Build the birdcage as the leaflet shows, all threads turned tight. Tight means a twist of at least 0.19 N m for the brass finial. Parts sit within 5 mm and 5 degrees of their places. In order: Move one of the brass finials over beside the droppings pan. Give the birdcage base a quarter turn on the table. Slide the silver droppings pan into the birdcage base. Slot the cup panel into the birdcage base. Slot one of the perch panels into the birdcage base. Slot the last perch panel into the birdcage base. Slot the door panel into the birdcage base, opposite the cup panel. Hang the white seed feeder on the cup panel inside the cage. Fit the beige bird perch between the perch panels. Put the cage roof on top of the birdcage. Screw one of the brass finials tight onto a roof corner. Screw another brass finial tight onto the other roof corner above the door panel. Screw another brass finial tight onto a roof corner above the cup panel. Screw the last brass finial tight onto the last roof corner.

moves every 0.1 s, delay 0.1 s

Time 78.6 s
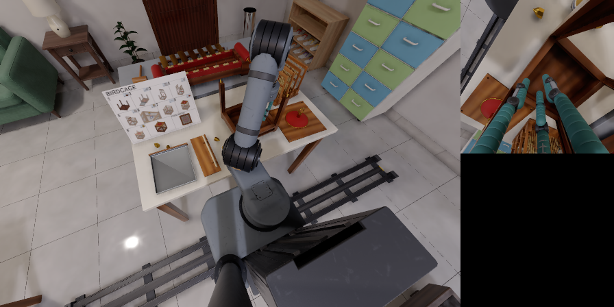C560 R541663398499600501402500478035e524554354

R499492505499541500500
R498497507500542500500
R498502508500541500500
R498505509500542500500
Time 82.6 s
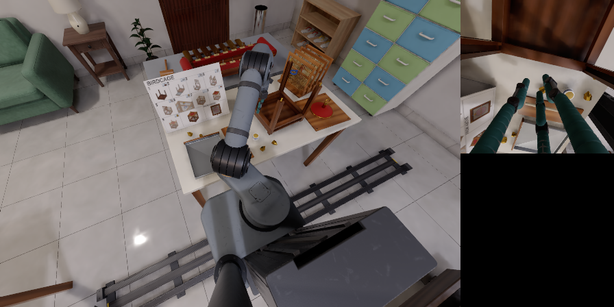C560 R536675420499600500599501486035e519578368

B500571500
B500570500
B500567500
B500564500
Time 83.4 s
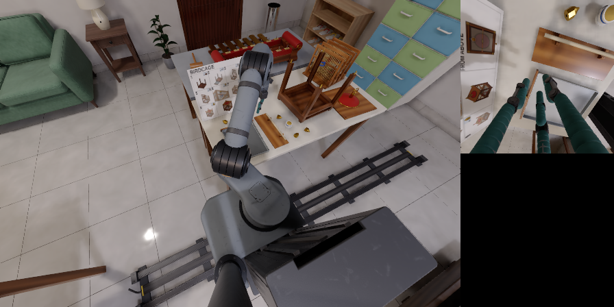C560 R536675420499600500599501486035e520578368

B501535500
B500528500
B499519500
B500510500
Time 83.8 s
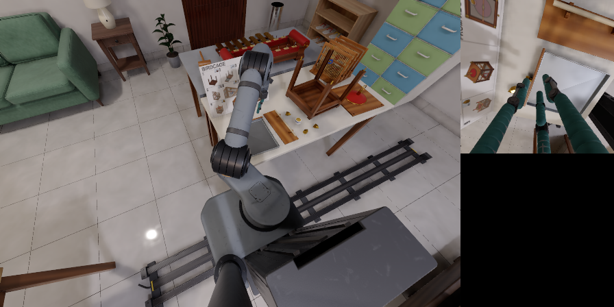C560 R536675420500600500599500486035e520578368

hold
hold
hold
hold
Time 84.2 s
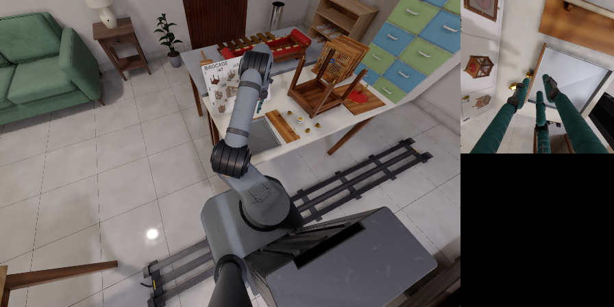C560 R536676420499600500599501486035e519578368

hold
hold
hold
R501504500
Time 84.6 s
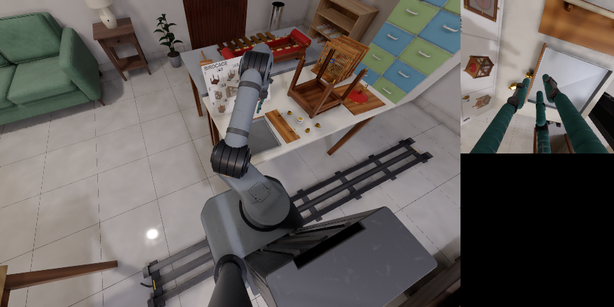C560 R536675420499600500599501486035e519578368

R501510501
R502518502500501500500
R503522503500501499500
R502519502
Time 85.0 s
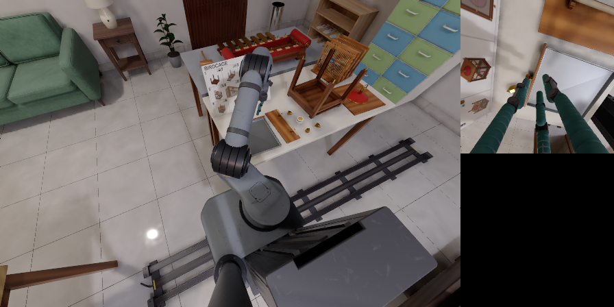C560 R536681420499600500599501485035e520581370

R501513501
R501506500
hold
hold
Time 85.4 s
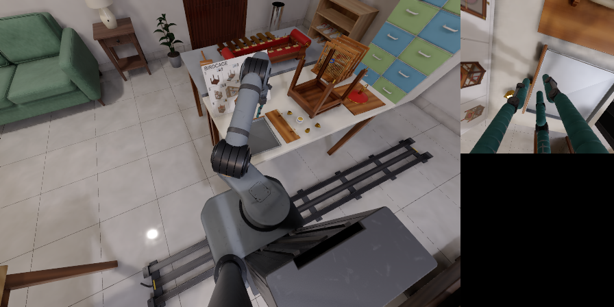C560 R537686421500600500599500485035e520585371

hold
R500505500
R500511500
R499520500500501500500
R499525501
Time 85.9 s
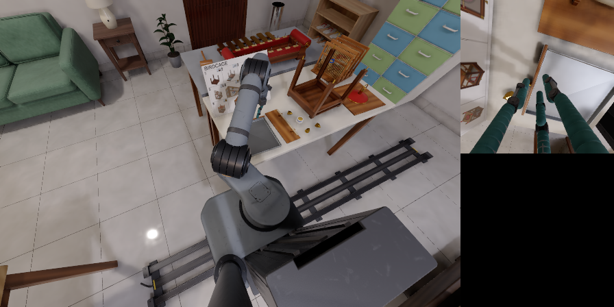C560 R537688421500600500599500485035e521586372

R499521500
R499514500
hold
R500502500
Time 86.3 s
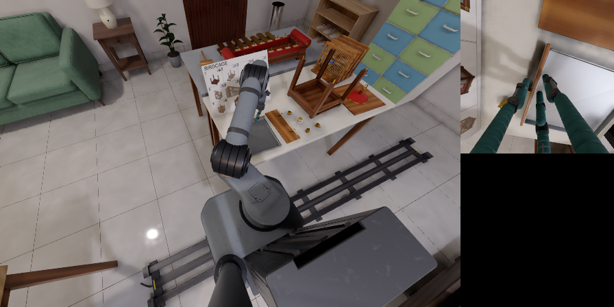C560 R536697421500600500599500485035e521592373

hold
R500500500500500500465
R500500500
hold
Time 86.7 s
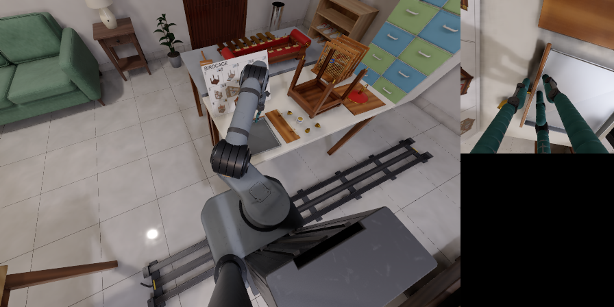C560 R536697421500600500599500485032e521592373

hold
hold
hold
hold
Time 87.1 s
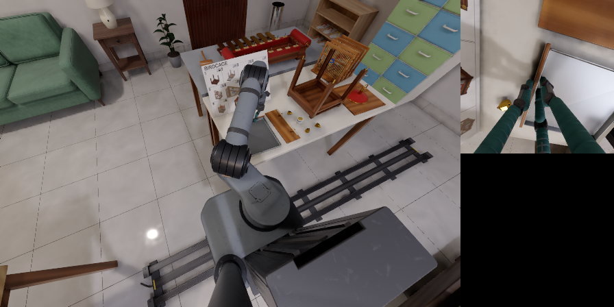C560 R536697421500600500599500484019e521592373

hold
hold
hold
R500493500499500500500
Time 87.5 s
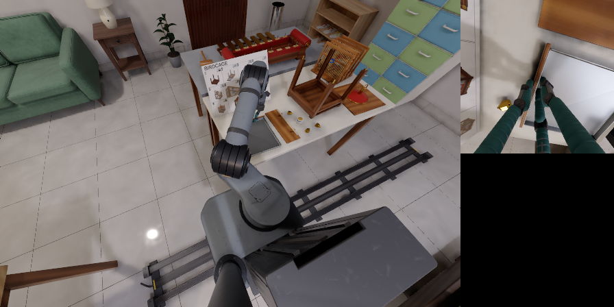C560 R536697421500600500599500484018e521592373

R500484500498500499500
R501470499496500499500
R500459499495500499500
R502455498495498498500
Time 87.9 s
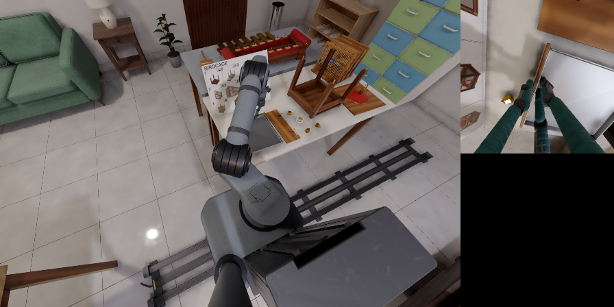C560 R537688421501600497599498485018e521588373

R504459496496496498500
R509473492497489499500
R515487487498483500500
R519496483498479500500
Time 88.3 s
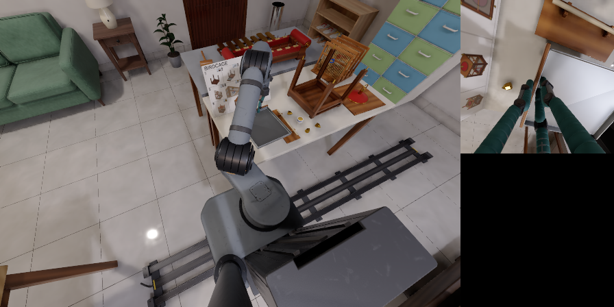C560 R539674418504600493600496497018e520579371

R520498481498478500500
R520500481499478500500
R520500482499477500500
R519499482499477499500
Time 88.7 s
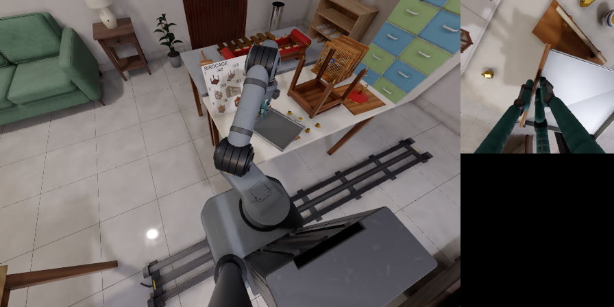C560 R548674410506600495595496530018e524574366

R520499482498477499500
R520499481499477500500
R521500482499478500500
R520500482499478499500
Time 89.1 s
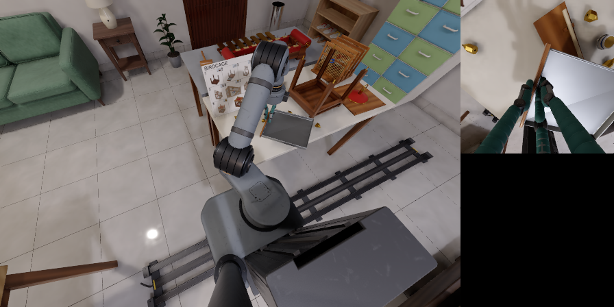C560 R556674402507600497579496562018e528569361

R520499482499477499500
R519499482499477500500
R520499482499478500500
R521500482499478499500
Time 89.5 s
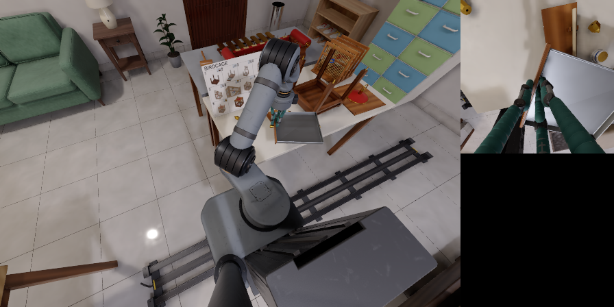C560 R565674395508600500553496585018e533565356

R520499482499477499500
R519499482499477499500
R520499482499477499500
R520500482500478499500
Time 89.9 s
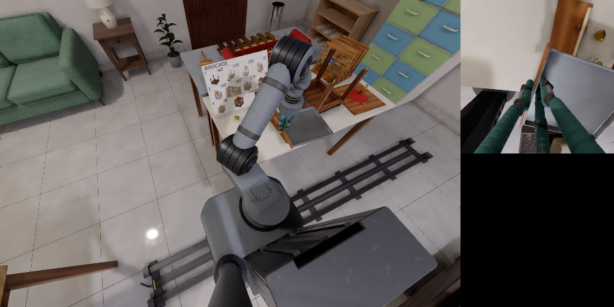C560 R573674387508600502520496598018e538562352

R520500482500478499500
R520499481500477499500
R520499482499477499500
R521499482500477499500
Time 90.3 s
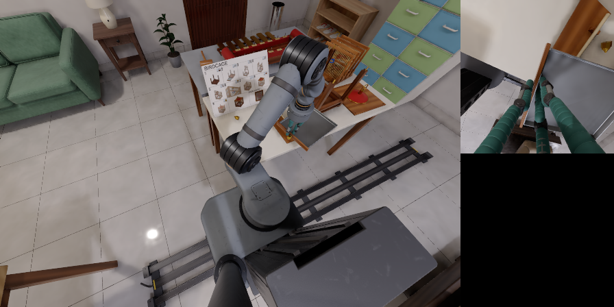C560 R582674379507600505486496599018e545560347

R520500482500477500500e516500490
R520500481500477500500e515501489
R519499482500477499500
R520499482501477499500
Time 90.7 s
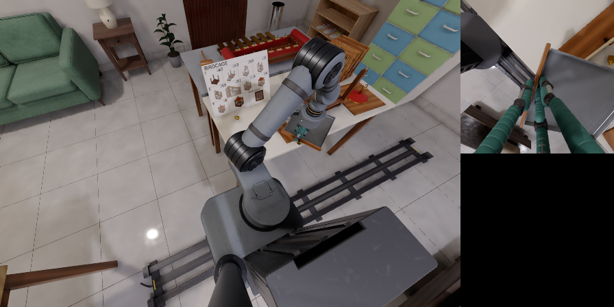C560 R590674371504600507452496588018e552559343

R520500482500477499500
R520500481500477499500
R520499482500477499500
R519499482501477500500
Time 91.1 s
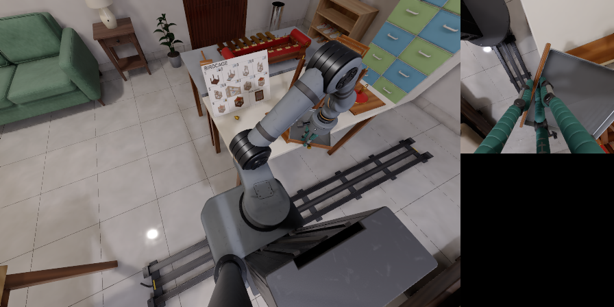C560 R599674363502600508425496566018e559559339

R519500482501477500500
R520500482501478499500
R520499482500478499500
R519499483500478499500
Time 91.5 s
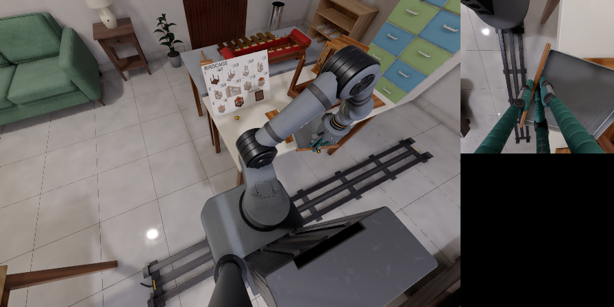C560 R607674355499600508407496536018e567560335

R517500484501479500500
R513500488501485500500
R508500492501491500500
R503499497501495500500
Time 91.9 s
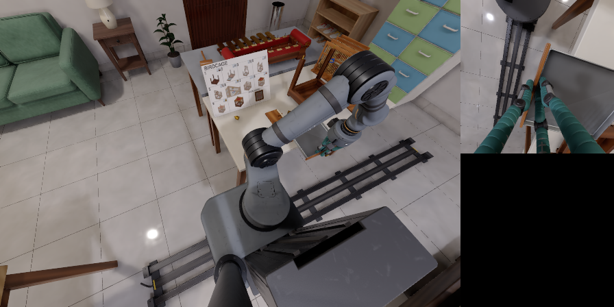C560 R614675349497600508401496510018e574561332

hold
hold
hold
B500497500
B500489500
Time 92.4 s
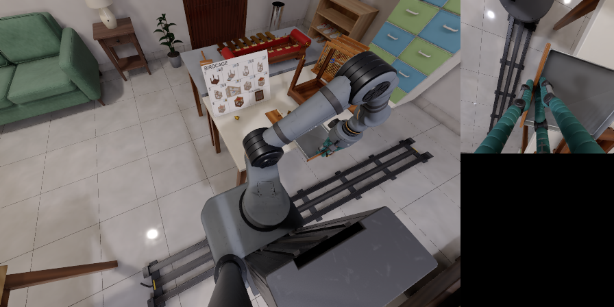C560 R614674349497600508400496507018e575561331

R501500500 B500478500
B500467500
B500457500
B500448501
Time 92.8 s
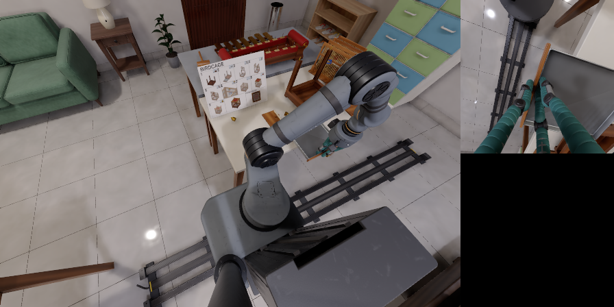C560 R614674349497600508400496507018e576561331

B501442501
B501437500
B500434500
B500434501
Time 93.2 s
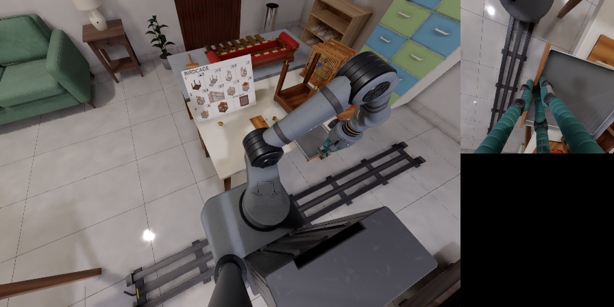C560 R614674348497600508400496507018e576561331

B500436501
B500438500
B500443500
B500450500
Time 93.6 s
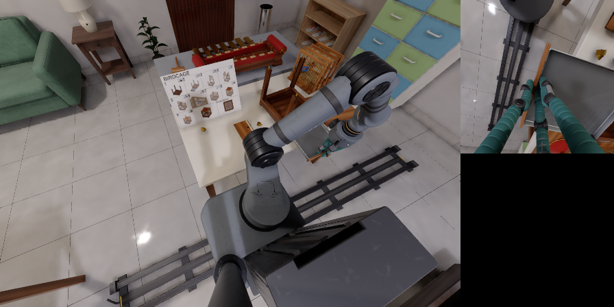C560 R614675348496600508400496507018e575561331

B500460500
B500470500
B500481501
B500492500
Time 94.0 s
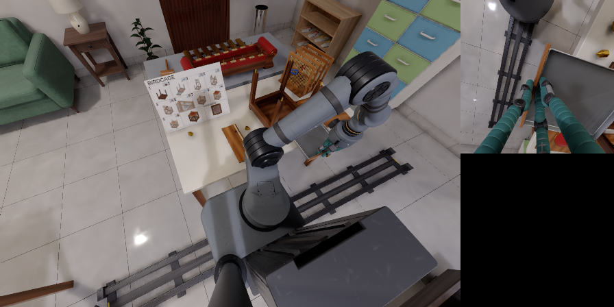C560 R614675348496600507400496507018e575561331

hold
hold
hold
hold
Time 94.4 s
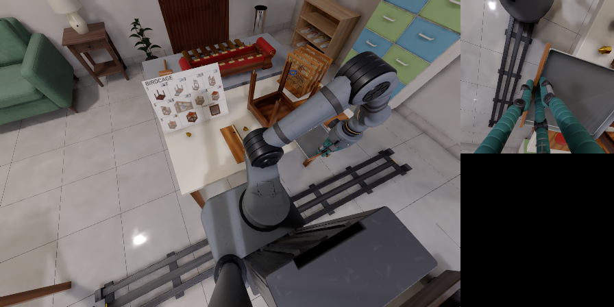C560 R614674349497600508400496507018e576561331

hold
hold
R499502500
R498507500500500500500
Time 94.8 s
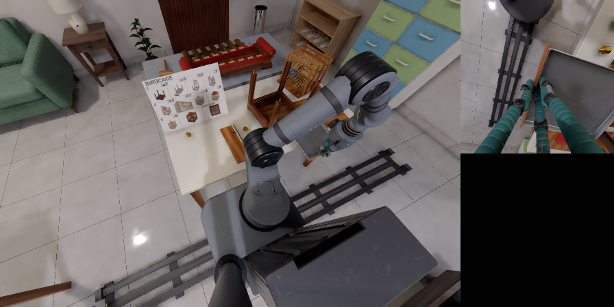C560 R614674348496600508400496507018e575561331

R496514501499500499500
R495519501498499499500
R494522502498499499500
R494523502498499499500
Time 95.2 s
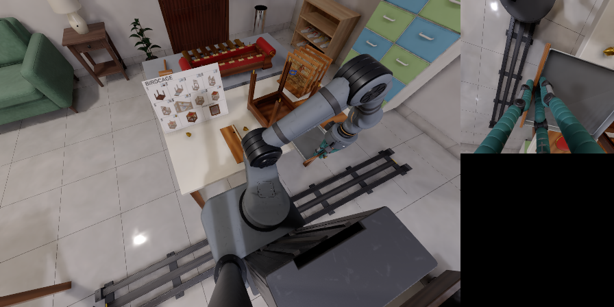C560 R613680349497600505400497507018e576564333

R494522502499499499500
R494519502499499499500
R495511503
R496504504500500500500
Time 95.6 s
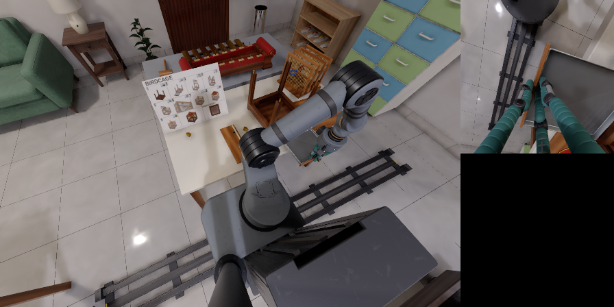C560 R610690350499600502400499506018e577570337

hold
R500499502
R500499501
hold
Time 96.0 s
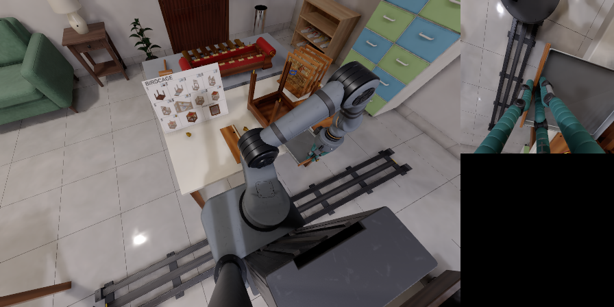C560 R609691351499600501400499506018e577570338

hold
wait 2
R500499501
R499498502
R498498503
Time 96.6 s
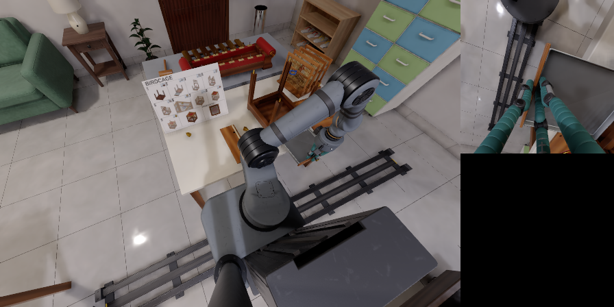C560 R609691351499600501400499506018e577570338

R497498504
R497498504
R498499505
R498499506
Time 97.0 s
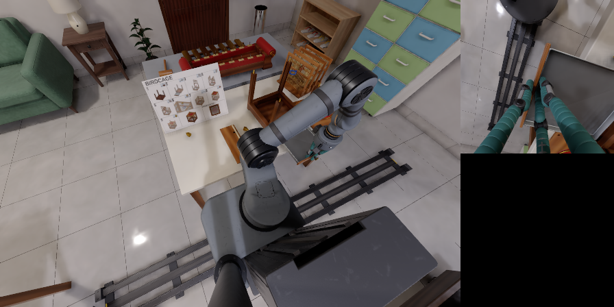C560 R608691353499600501400499506018e576570339

R497499506
R497499505
R500499499
hold
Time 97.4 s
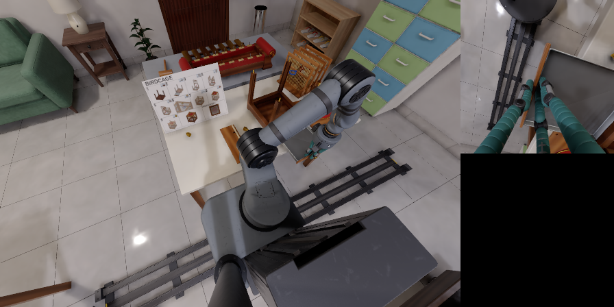C560 R608691354499600501400499506018e575570340

hold
hold
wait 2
R500500499
R500500497
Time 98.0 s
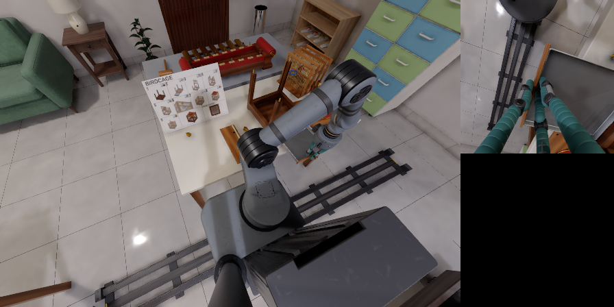C560 R608691354499600501400499506018e576570339

R501499495
R503499494
R503499495
R502499497
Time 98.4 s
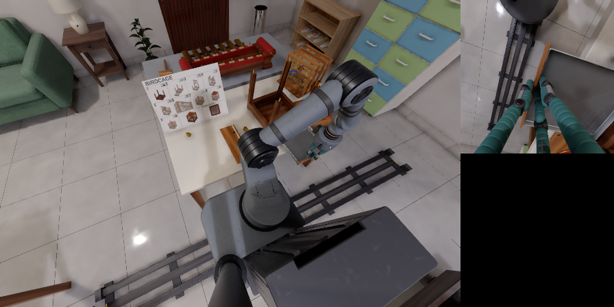C560 R608691352499600501400499506018e576570338

hold
hold
hold
R500499500500500500500
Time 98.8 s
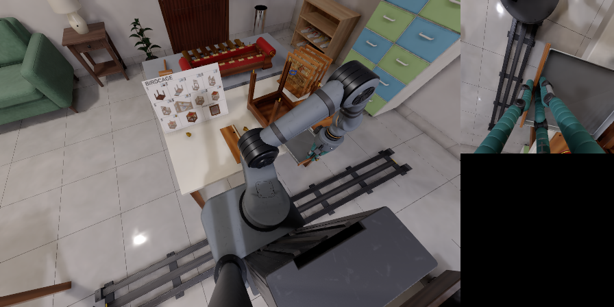C560 R609691351499600501400499506018e577570338

hold
R499499502
R498499503500500499500
R497499504
